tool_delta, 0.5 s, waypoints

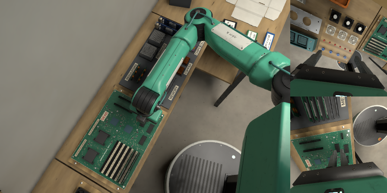R 0 917 250, 0 100 0, 88 0 -48, 11. L -172 757 -196, 0 100 0, 27 0 96, 110. Base. Camera 981, 0 94 35, 100 0 0

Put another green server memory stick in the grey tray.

R322519504500500500500 L500499500500500500500 B500500500
